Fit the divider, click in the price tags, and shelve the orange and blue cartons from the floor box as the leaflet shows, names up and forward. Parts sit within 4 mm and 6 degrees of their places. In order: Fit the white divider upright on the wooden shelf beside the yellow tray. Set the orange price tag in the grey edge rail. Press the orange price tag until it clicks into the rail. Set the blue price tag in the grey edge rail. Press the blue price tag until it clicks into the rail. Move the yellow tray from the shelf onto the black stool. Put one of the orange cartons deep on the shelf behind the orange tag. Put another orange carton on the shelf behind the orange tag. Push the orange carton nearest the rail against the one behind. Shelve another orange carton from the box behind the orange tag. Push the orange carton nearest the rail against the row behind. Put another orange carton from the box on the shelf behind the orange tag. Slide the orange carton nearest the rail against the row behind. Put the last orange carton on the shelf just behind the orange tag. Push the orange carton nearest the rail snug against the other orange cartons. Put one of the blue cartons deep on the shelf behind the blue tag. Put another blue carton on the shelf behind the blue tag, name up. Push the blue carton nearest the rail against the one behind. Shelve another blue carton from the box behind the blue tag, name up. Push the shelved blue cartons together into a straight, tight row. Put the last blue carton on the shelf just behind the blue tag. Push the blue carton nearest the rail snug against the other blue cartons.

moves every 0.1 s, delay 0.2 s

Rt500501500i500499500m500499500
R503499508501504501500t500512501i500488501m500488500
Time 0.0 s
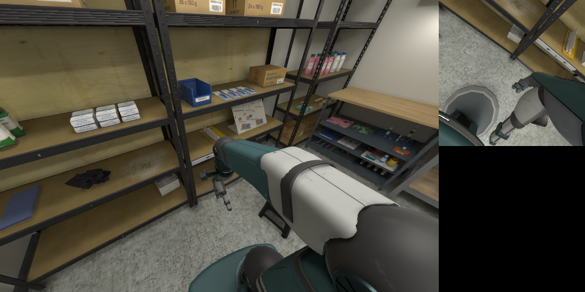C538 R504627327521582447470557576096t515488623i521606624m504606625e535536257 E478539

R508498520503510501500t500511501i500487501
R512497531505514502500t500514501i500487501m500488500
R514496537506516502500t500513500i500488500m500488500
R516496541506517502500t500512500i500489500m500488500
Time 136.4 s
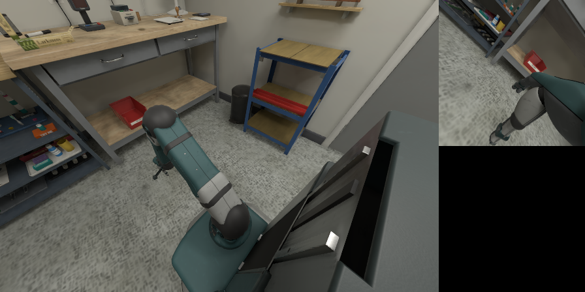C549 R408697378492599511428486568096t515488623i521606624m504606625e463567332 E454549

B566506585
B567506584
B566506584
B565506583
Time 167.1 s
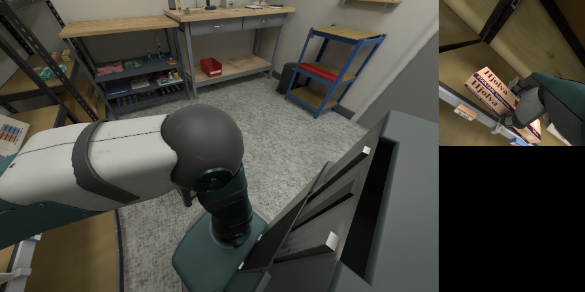C549 R378593239485599500407486465040t515518624i521574625m504574626e495532279 E454549

E608500
E633500
E650500
E658500
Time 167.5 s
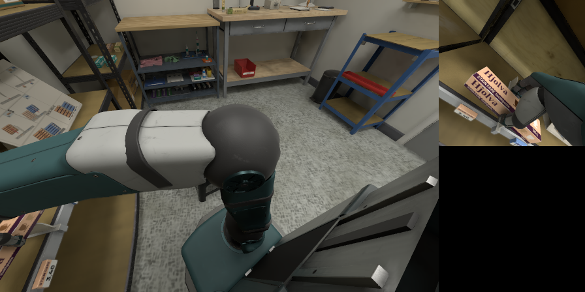C549 R391593287486599506401486505040t515518624i521574625m504574626e514532277 E478549

E656500
E644500
E623500
E595500
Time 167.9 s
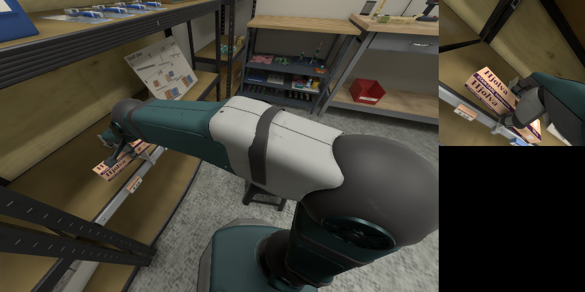C549 R449593342493599513425486565040t515518624i521574625m504574626e539532258 E516549

E560500
hold
hold
hold
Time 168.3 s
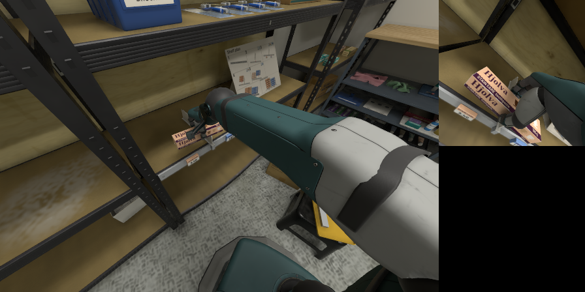C549 R487593353497599515450486586040t515518624i521574625m504574626e546532244 E535549

hold
hold
hold
R492490498500498500500
R482483499501496499500
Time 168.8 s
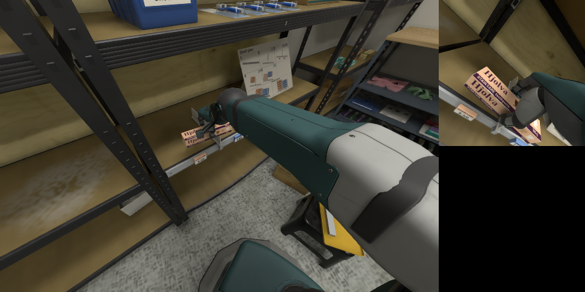C549 R489593353498599515451486586040t515518624i521574625m504574626e546532243 E535549

R472489509501494499500
R465501521501495499500
R463511529500496499500
R465515531501497500500
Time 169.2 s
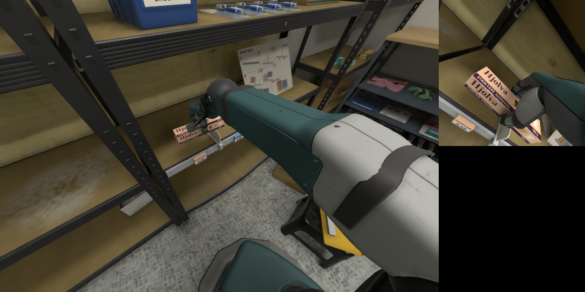C549 R478590357498599516445486582040t515518624i521574625m504574626e541534250 E535549

R467520533501497500500
R469521533
R470522533501498500500
R470522533
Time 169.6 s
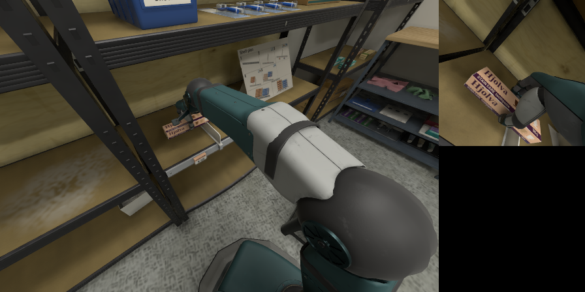C549 R464598371498599516442486580040t515518624i521574625m504574626e531542266 E535549

R470522534501499500500
R471522533501499500500
R475520530
R478517526501499501500
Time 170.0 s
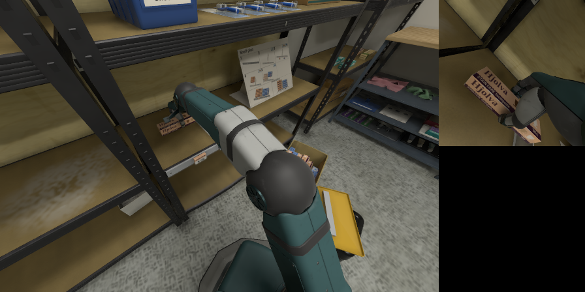C549 R450609387498599516440487579040t515518624i521574625m504574626e520556282 E535549

R482515522
R486514518
R493512510
R497511503t500510498i500494499m500496499
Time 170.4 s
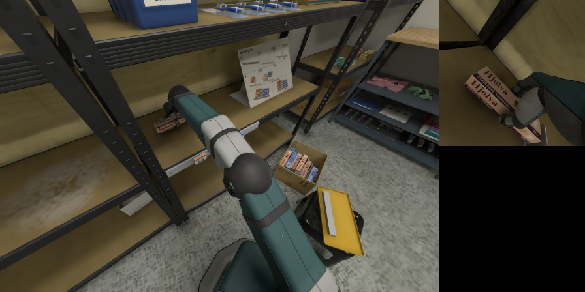C549 R443616396498599516439486578040t515518624i521574625m504574626e513571292 E535549

R500506500t500503500i500498500m500499500
Rt500499500i500501500m500501500
Rt500497500i500503500m500503500
R500500500t500496500i500505500m500505500
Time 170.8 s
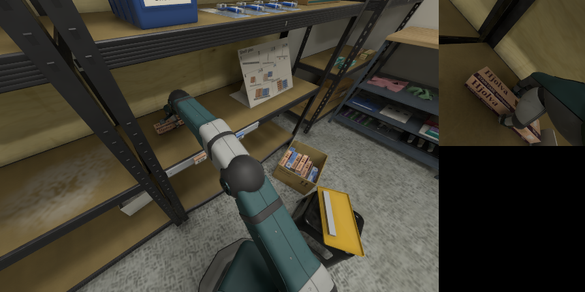C549 R443618396498599517439485578042t515517625i522574626m504574626e513573293 E535549

Rt500494500i500507500m500507500
Rt500496500i500505500
Rt500498500m500503500
hold
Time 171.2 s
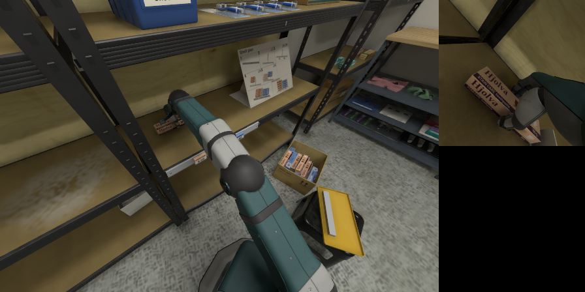C549 R443618396498599517439485578054t515512625i522581626m504581626e513573293 E535549

Rt500501500
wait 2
R501488499
R502478497
R509476488
R518481479500500500500t500498500i499502500m500502500
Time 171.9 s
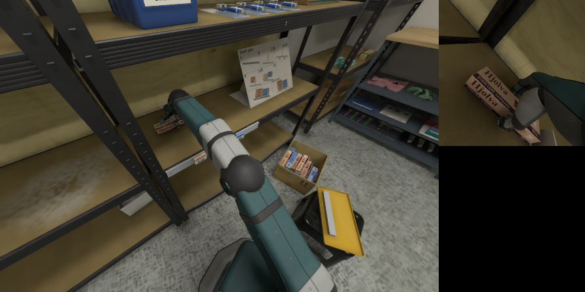C549 R443613396498599517439485578054t515512624i522581626m504582626e513572292 E535549

R530482478500502500500
R538485484499504500500
R544487493499506501500
R546487500499508501500
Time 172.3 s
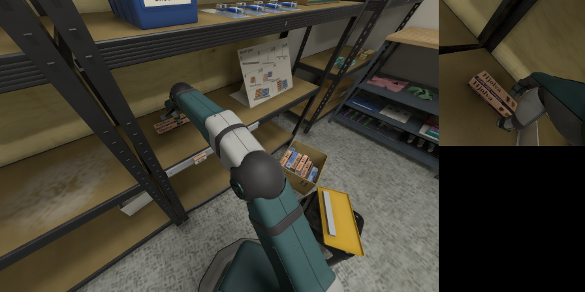C549 R455606388498599517442485580057t515511624i521583626m504583626e521556282 E535549

R548488504498508501500
R548487504498508500500
R548487505499509501500
R549488505499509501500
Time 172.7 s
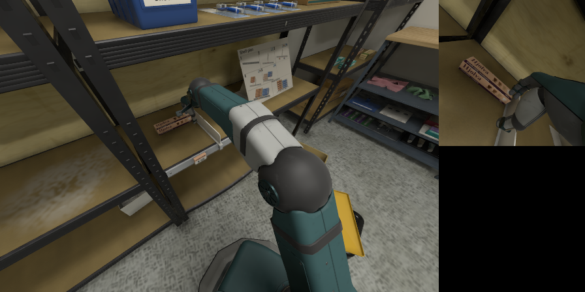C549 R474601388498599515452486586058t515511624i521583626m504584626e530548277 E535549

R549488505499509501500
R546488505499508501500
R540490504499507500500
R532493503499506500500
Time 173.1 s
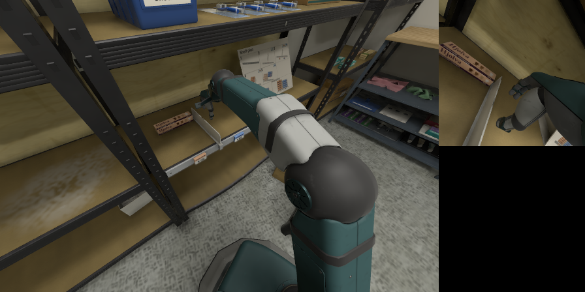C549 R492596390498599515463486592058t515511624i521583626m504584626e538544273 E535549

R518496502
R507499501
hold
hold
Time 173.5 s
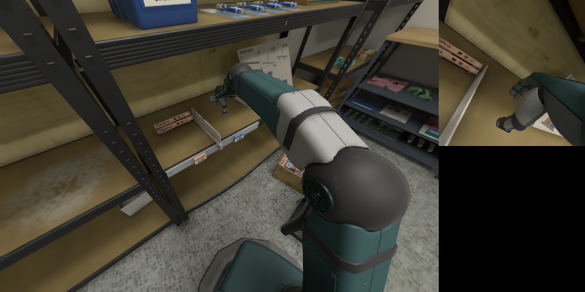C549 R502593391499599514469486594058t515511624i521583626m504584626e540543272 E535549

hold
B500500497
B500500492
B500500485
B500500479
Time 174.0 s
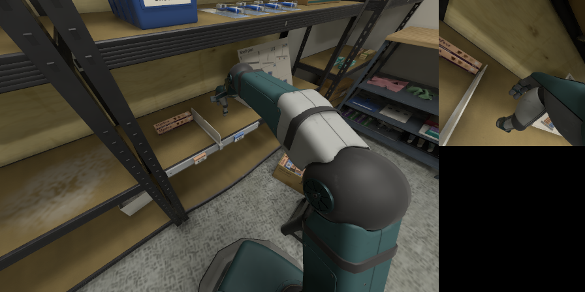C549 R503594391499599514469486594058t515511624i521583626m504584626e541543272 E535549

R501499500 B500500474
B500500468
B500500463
B500500457
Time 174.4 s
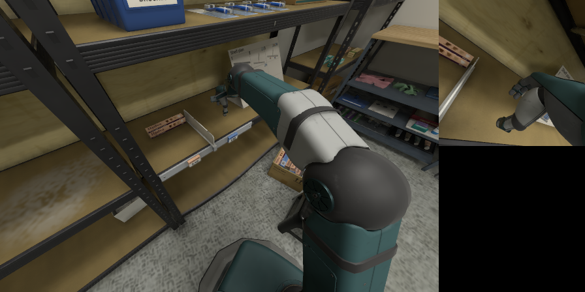C549 R503593391499599514469486594058t515511624i521583626m504584626e541543272 E535549

R501500500 B500500452
B500500447
B500500443
B500500439
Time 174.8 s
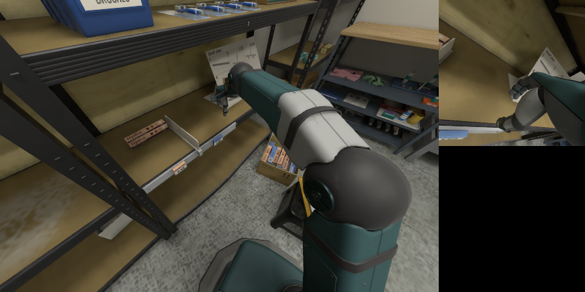C549 R503593391499599514469486594058t515511624i521583626m504584626e541543272 E535549

B500500434
B500500430
R501500500 B501500427
B501500424
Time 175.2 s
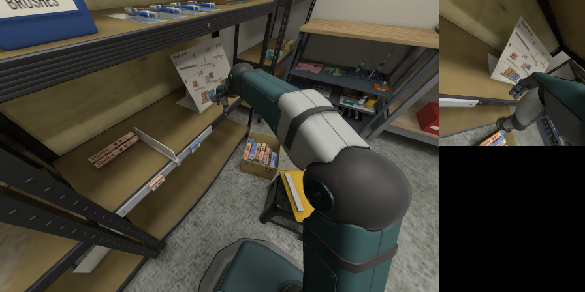C549 R503593391499599514469486594058t515511624i521583626m504584626e542543272 E535549

B500500421
B500500419
B500500417
R501500501 B500500416
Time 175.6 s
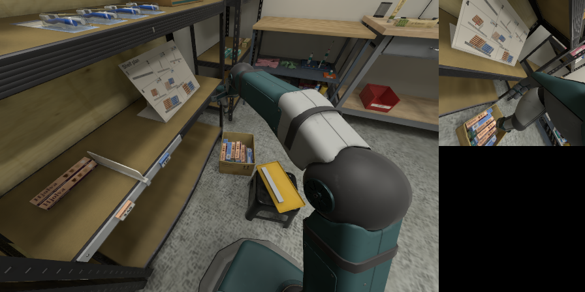C549 R503593391499599514469486594058t515511624i521583626m504584626e542543272 E535549

B500500414
B500500413
B500500413
B500500413
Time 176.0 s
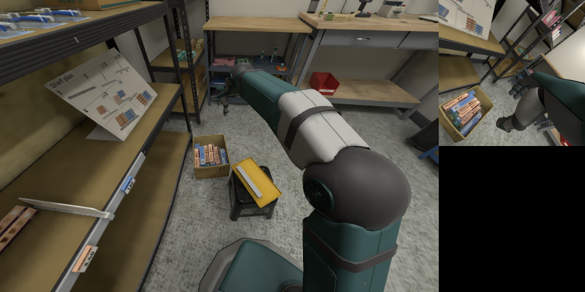C549 R503593391499599514469487594058t515511624i521583626m504584626e542543272 E535549

B501500414
B501500415
B500500416
B500500417
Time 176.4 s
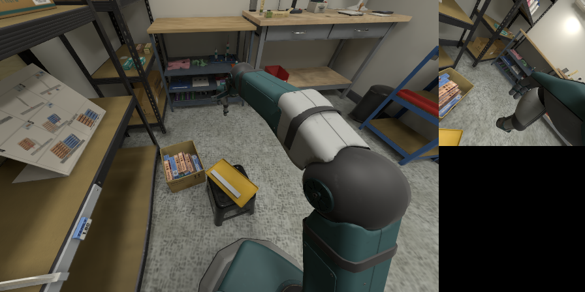C549 R503593391499599514469487594058t515511624i521583626m504584626e542543272 E535549

B500500420
B500500423
B500500426
B500500429
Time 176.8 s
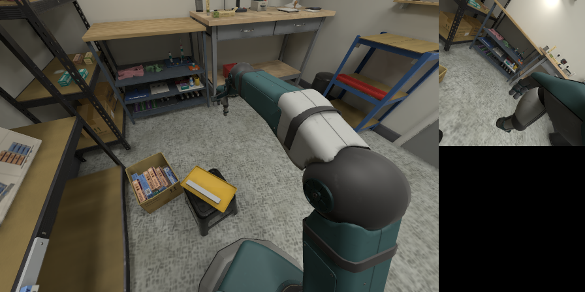C549 R503593391499599514469487594058t515511624i521583626m504584626e542543272 E535549

R500500500 B500500433
B500500436
B500500441
B500500445
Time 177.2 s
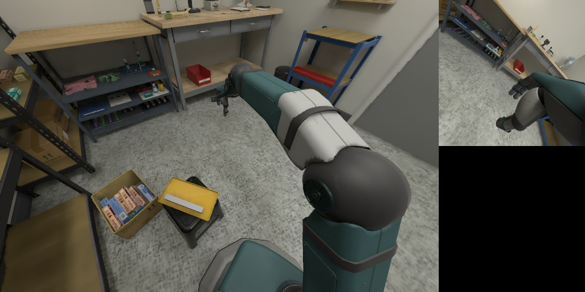C549 R503593391499599514469486594058t515511624i521583626m504584626e542543272 E535549

B500500450
R500500500 B500500455
B500500461
B500500466
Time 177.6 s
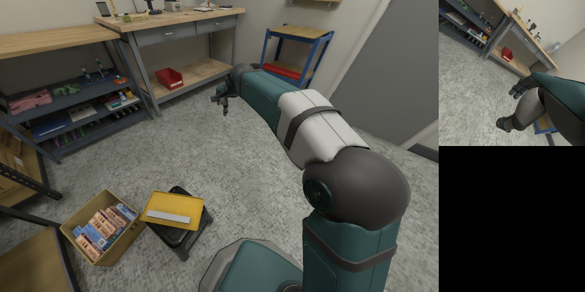C549 R503593391499599514469486594058t515511624i521583626m504584626e541543272 E535549

R500499499 B501500471
B501500477
R500500500 B500500484
R499500500 B499500490
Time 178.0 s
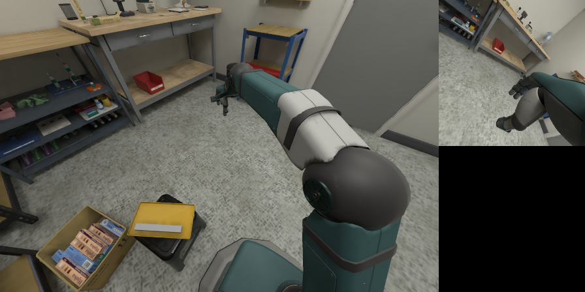C549 R503593391499599514469486594058t515511624i521583626m504584626e541543272 E535549

B500500495
hold
hold
hold
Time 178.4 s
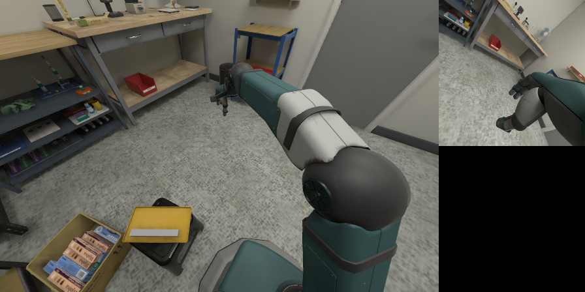C549 R503593391499599514469486594058t515511624i521583626m504584626e540543272 E535549

hold
hold
B503500503
B506500506
B510500511
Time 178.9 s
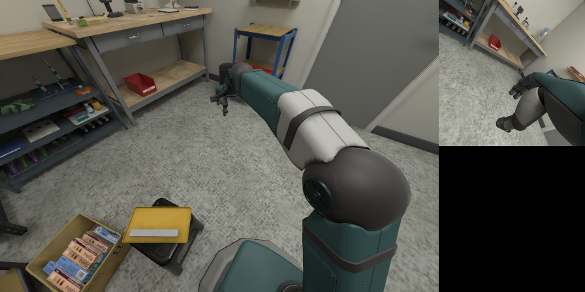C549 R503593391499599514469486594058t515511624i521583626m504584626e540543272 E535549

B514500515
B518500519
B522500522
R499500500 B526501526
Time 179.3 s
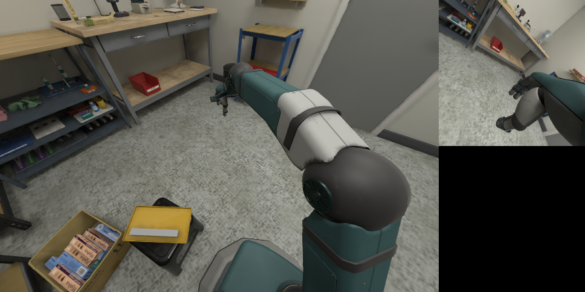C549 R503593391499599514469486594058t515511624i521583626m504584626e540543271 E535549

B529501530
B532501532
B536501535
B539501540
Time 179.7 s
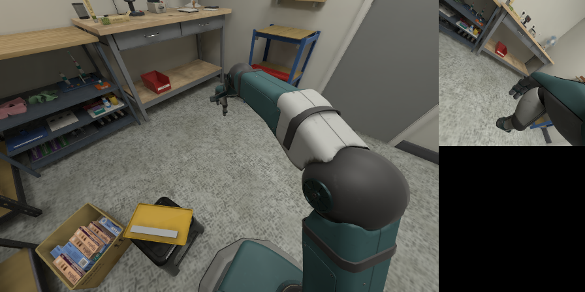C549 R503593391499599514469486594058t515511624i521583626m504584626e540543272 E535549

B542502544
R499500499 B545502547
B549502549
B552502552
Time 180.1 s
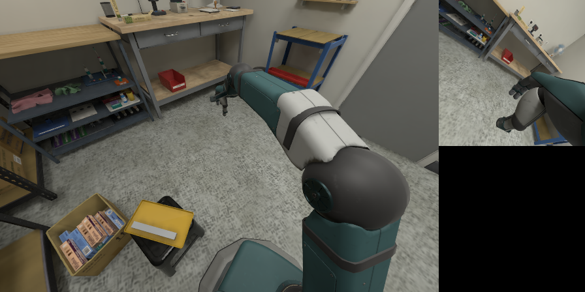C549 R502593391499599514469486594058t515511624i521583626m504584626e540543272 E535549

B555503556
B557503559
B559503561
B562504563
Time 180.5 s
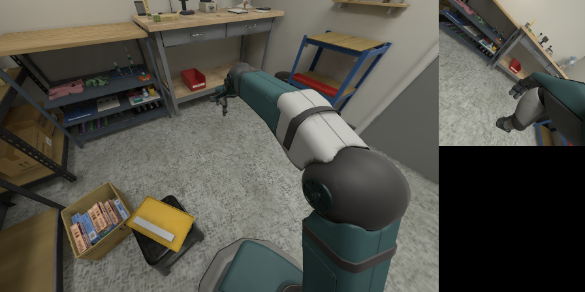C549 R502593391499599514469486594058t515511624i521583626m504584626e539543270 E535549

B564504566
B566504567
B568505568
R499500500 B570505571
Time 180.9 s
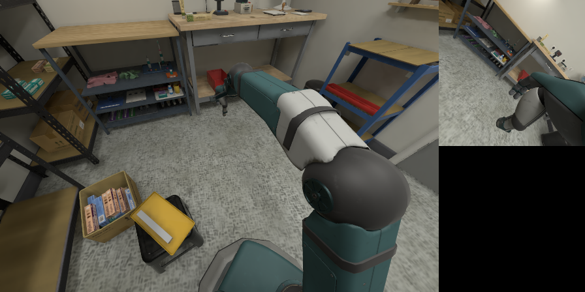C549 R502593391499599514469486594058t515511624i521583626m504584626e540543272 E535549

B571505572
B572505573
B574506575
B575506576
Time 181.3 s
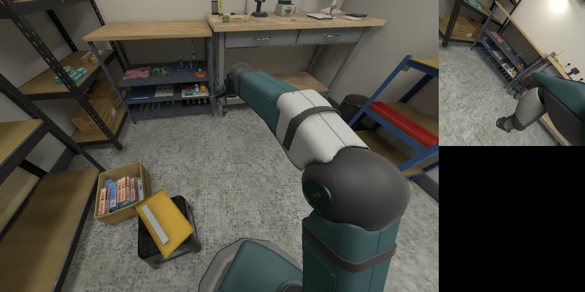C549 R502593391499599514469486594058t515511624i521583626m504584626e540543272 E535549

B576506576
B576506575
B577506577
B576506577
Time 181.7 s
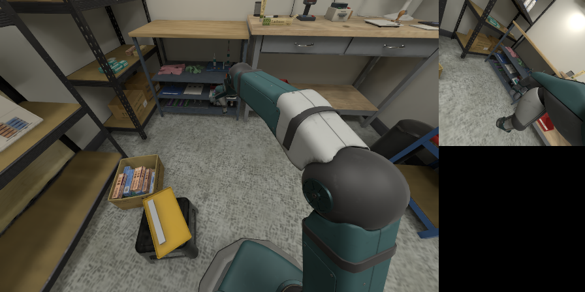C549 R502593391499599514469486594058t515511624i521583626m504584626e540543272 E535549

B576506577
B577506577
B577506577
B576506576
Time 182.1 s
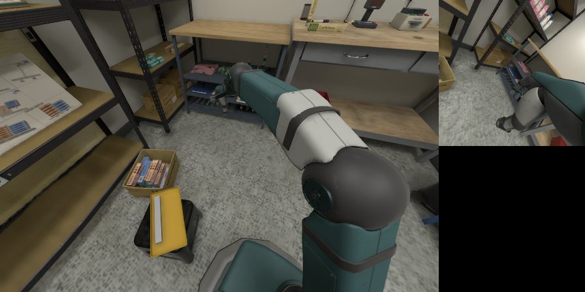C549 R502593391499599514469486594058t515511624i521583626m504584626e540543272 E535549

B574506575
B574506574
B573506573
B572506570
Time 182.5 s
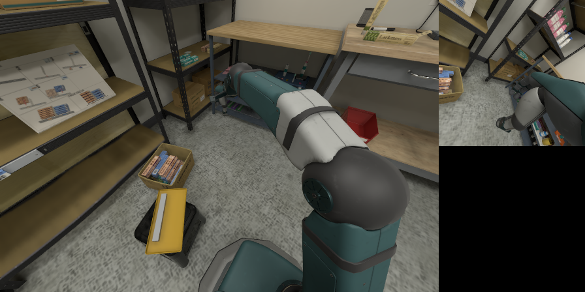C549 R502593391499599514469486594058t515511624i521583626m504584626e540543272 E535549

B570505568
B569505566
B567505564
B565505563
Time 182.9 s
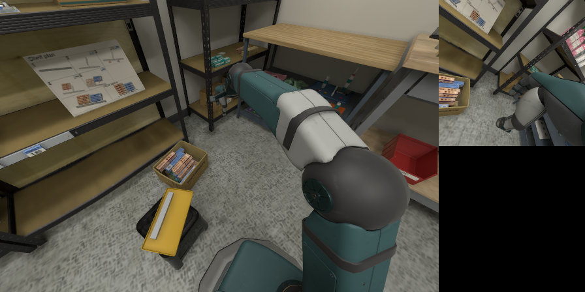C549 R502593391499599514469486594058t515511624i521583626m504584626e540543272 E535549

B563504559
B561504556
B558503554
B555503552
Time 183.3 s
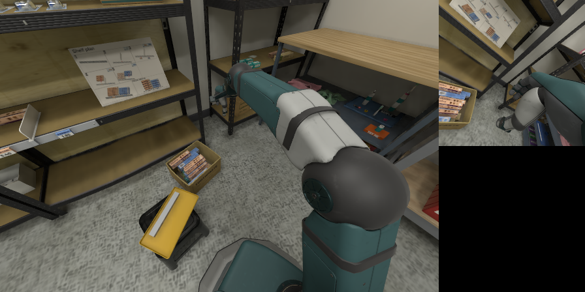C549 R502593391499599514469486594058t515511624i521583626m504584626e540543272 E535549

B553503550
R500500500 B550502547
B547502542
R501499500 B544501540
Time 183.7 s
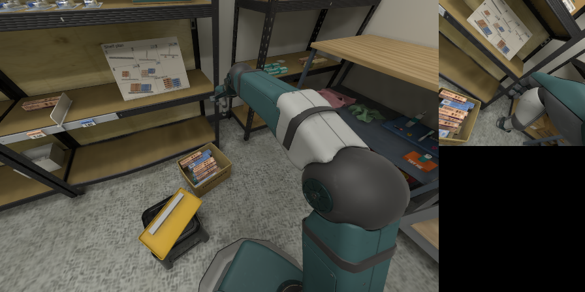C549 R502593391499599514469487594058t515511624i521583626m504584626e540543272 E535549

B541501538
B537501535
B534501533
B531501528
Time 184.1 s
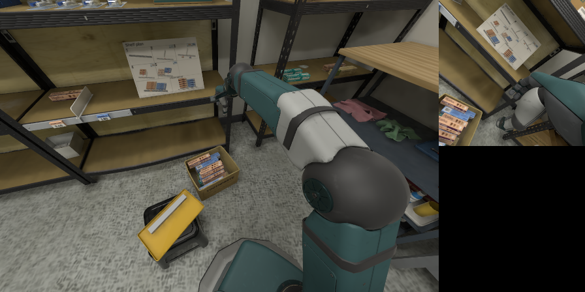C549 R502593391499599514469486594058t515511624i521583626m504584626e540543272 E535549

B528500525
B524500521
B520500519
B517500517
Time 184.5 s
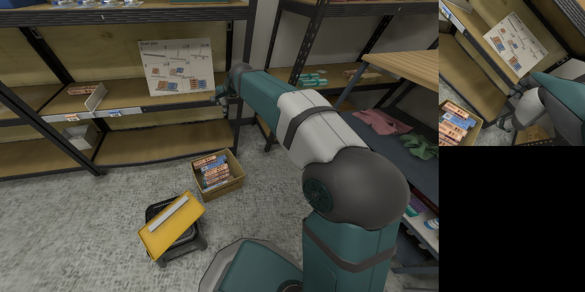C549 R503593391499599514469486594058t515511624i521583626m504584626e540543272 E535549

R501500500 B513500513
B509500510
B505500507
hold
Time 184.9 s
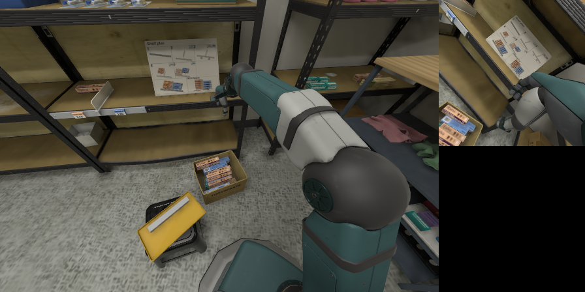C549 R503593391499599514469486594058t515511624i521583626m504584626e540543272 E535549

hold
R500514500 B500500500
R499531500
R499544501
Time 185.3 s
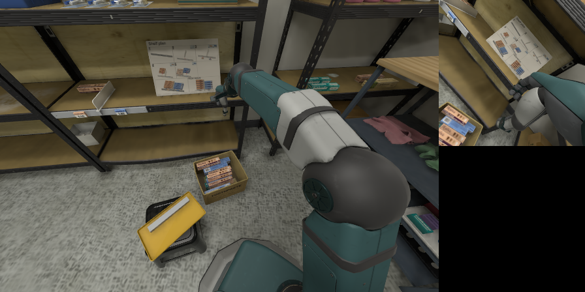C549 R503595391499599514469486594058t515511624i521583626m504584626e540543273 E535549

R498548501
R499551501
R499552500
R499552500500499500500
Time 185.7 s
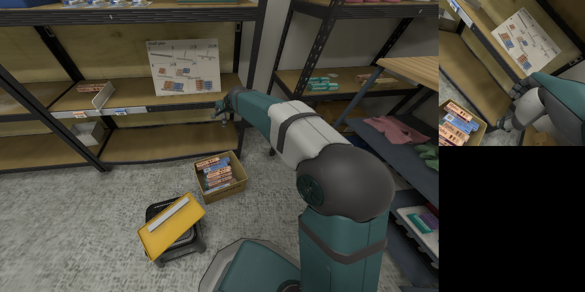C549 R502619391499599514469487594058t515511624i521583626m504584626e539545276 E535549

R498553500
R498553501
R498552501
R499551501
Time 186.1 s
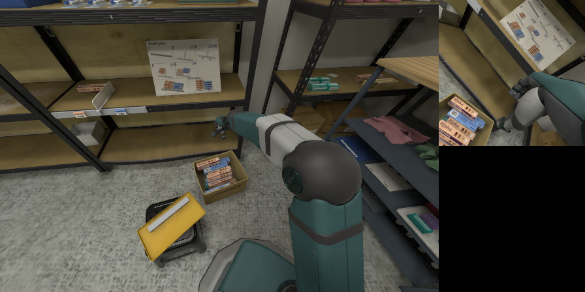C549 R501638391499599514468487594058t515511624i521583626m504584626e537550283 E535549

R499551500
R499552500501499500500
R498553500
R499552501
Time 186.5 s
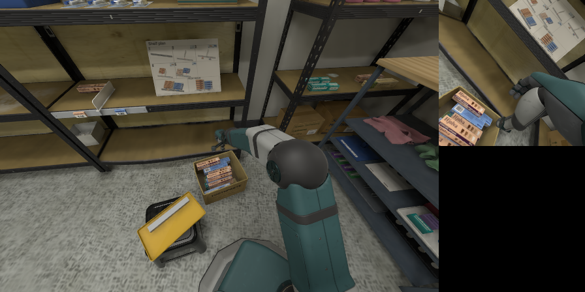C549 R501661392499599514468486594058t515511624i521583626m504584626e534559291 E535549

R499552501
R499552501
R498552501
R498552500
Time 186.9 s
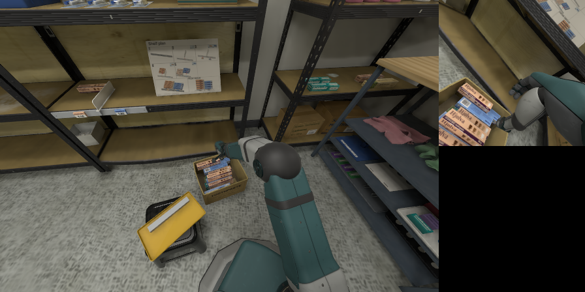C549 R500684392499599514467486594058t515511624i521583626m504584626e531572300 E535549

R499551500
R499551501
R499550501500499500500
R499543500
